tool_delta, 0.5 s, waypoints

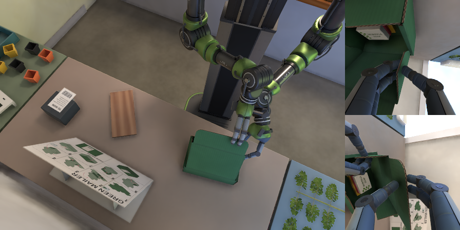R 235 821 301, -24 51 -83, -14 -86 -48, 14, tips 0 -16 146, 12 15 147, -12 15 147. L 290 938 276, -49 53 -69, 84 8 -54, 0, tips 0 5 144, 12 -9 146, -12 -8 146. Base. Camera 1936, 1 90 44, 100 -1 0

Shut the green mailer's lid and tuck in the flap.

R500500501500500500486t500507500i500492500m500491500 L501500500500500500501t500476486i500530481m500523487 B500500500
